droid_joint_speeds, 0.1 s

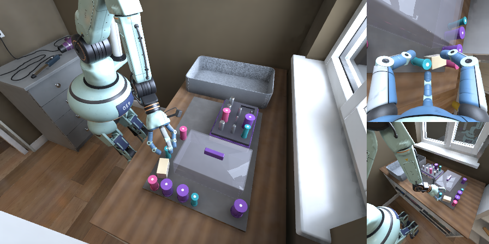R joints 19 28 138 21 -38 60, 411 -222 74, 53 -46 -71, -29 -89 35, 58, tips 0 -37 147, 32 19 147, -32 18 146. Torso joints 268. Base. Camera 613 -547 638, -26 62 -74, 93 37 -1

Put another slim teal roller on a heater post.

[0.00, 0.00, 0.00, 0.00, 0.00, 0.00, 0.61, 0.000, 0.069, 0.008, 0.000, 0.000, 0.000, 0.031, -0.019, 0.010, 0.000, 0.000, 0.000, 0.00]
